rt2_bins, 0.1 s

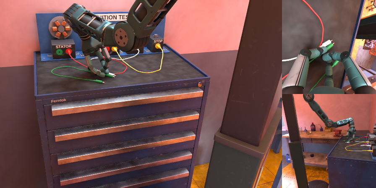R 461 -118 983, -49 -8 -87, -56 79 25, 12, tips 0 -15 152, -9 -5 134, -14 8 152. Base. Camera -199 643 1418, 48 -74 -47, -83 -56 5

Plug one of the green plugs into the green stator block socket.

0 128 129 128 128 128 128 234 128 128 128 128 128 128 128 128 128 128 128 128
